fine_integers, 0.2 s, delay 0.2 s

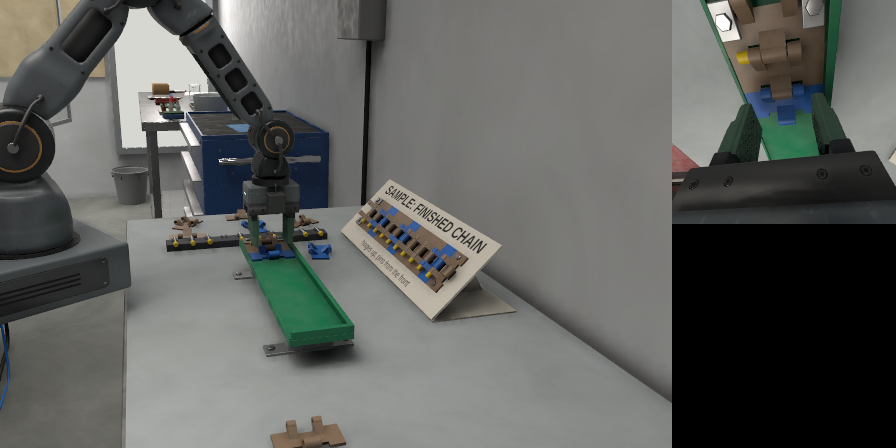R 437 -161 89, -1 0 -100, 89 -45 -1, 52. Base. Camera -300 -1019 459, 70 65 -29, 69 -72 2
43731,-16058,8896,-26752,-16394,67,5248,0,0,0

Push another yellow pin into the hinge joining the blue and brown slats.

43924,-11525,10195,-19884,-24207,23,3048,-5,0,0
